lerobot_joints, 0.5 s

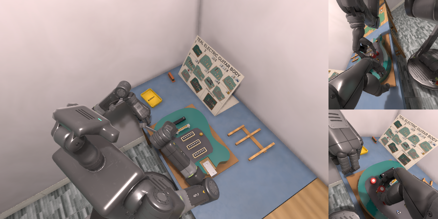R joints 37 17 -62 131 17 -102 68, 324 27 929, -5 20 -98, 98 18 -2, 15, tips 15 31 124, 24 60 126, 6 61 125, -10 42 56, -22 42 50. L joints 17 36 -11 127 78 -101 -42, 303 172 931, 0 0 -100, 0 100 0, 25, tips 15 -27 125, 23 -67 126, 7 -67 125, -10 -40 66, -21 -39 59. Torso joints 329. Base. Camera 19 -339 1890, 37 41 -84, 65 -76 -9
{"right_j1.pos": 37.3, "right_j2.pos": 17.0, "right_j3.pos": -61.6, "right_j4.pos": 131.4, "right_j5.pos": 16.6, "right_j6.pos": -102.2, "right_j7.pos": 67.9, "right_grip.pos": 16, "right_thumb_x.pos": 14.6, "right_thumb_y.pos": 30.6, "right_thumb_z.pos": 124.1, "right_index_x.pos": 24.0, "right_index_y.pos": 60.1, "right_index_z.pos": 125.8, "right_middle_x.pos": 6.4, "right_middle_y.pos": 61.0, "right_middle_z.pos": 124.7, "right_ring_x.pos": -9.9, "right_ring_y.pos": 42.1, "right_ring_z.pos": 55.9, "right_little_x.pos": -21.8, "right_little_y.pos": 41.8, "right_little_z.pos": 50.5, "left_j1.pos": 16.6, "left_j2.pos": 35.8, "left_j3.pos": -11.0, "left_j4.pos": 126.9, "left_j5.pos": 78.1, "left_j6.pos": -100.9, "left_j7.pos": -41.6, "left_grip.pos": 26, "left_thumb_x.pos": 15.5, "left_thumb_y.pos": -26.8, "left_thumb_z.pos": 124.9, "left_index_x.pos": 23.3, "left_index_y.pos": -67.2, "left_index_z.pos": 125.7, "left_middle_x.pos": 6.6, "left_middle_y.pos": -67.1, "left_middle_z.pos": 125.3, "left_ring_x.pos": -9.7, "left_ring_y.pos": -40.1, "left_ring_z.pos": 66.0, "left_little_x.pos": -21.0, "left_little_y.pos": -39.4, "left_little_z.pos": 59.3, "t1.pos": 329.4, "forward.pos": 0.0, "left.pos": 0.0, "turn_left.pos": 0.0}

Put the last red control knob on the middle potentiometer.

{"right_j1.pos": 37.2, "right_j2.pos": 17.2, "right_j3.pos": -61.5, "right_j4.pos": 131.1, "right_j5.pos": 16.6, "right_j6.pos": -101.7, "right_j7.pos": 67.7, "right_grip.pos": 0, "right_thumb_x.pos": 16.5, "right_thumb_y.pos": 44.4, "right_thumb_z.pos": 120.0, "right_index_x.pos": 22.3, "right_index_y.pos": 51.5, "right_index_z.pos": 122.9, "right_middle_x.pos": 6.2, "right_middle_y.pos": 55.2, "right_middle_z.pos": 122.1, "right_ring_x.pos": -10.5, "right_ring_y.pos": 41.7, "right_ring_z.pos": 56.5, "right_little_x.pos": -21.4, "right_little_y.pos": 41.8, "right_little_z.pos": 50.3, "left_j1.pos": 16.6, "left_j2.pos": 35.8, "left_j3.pos": -11.0, "left_j4.pos": 126.9, "left_j5.pos": 78.1, "left_j6.pos": -100.9, "left_j7.pos": -41.6, "left_grip.pos": 27, "left_thumb_x.pos": 15.4, "left_thumb_y.pos": -26.9, "left_thumb_z.pos": 124.9, "left_index_x.pos": 23.3, "left_index_y.pos": -67.1, "left_index_z.pos": 125.7, "left_middle_x.pos": 6.6, "left_middle_y.pos": -67.9, "left_middle_z.pos": 125.3, "left_ring_x.pos": -9.8, "left_ring_y.pos": -40.1, "left_ring_z.pos": 65.8, "left_little_x.pos": -20.7, "left_little_y.pos": -39.4, "left_little_z.pos": 59.3, "t1.pos": 329.4, "forward.pos": 0.0, "left.pos": 0.0, "turn_left.pos": 0.0}
